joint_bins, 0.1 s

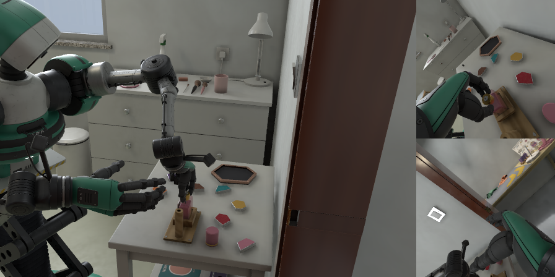R joints 37 20 -2 111 68 -59 62, 583 -93 301, 10 99 -8, 99 -10 -5, 96, tips 15 -12 123, 21 106 124, 4 106 125, -13 107 122, -28 104 102. L joints 116 22 -118 83 96 -106 160, 527 171 95, -1 0 -100, 27 -96 0, 23, tips 15 -28 124, 24 -66 125, 6 -66 126, -10 -40 66, -21 -39 59. Torso joints 195. Camera 1058 -648 708, -45 79 -41, 86 51 4

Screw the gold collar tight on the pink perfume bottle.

128 128 128 128 128 128 128 255 128 128 128 128 128 128 128 128 128 128 128 128 128 128 128 128 128 128 129 127 128 126 19 128 128 128 128 128 128 128 128 128 128 128 128 128 128 128 128
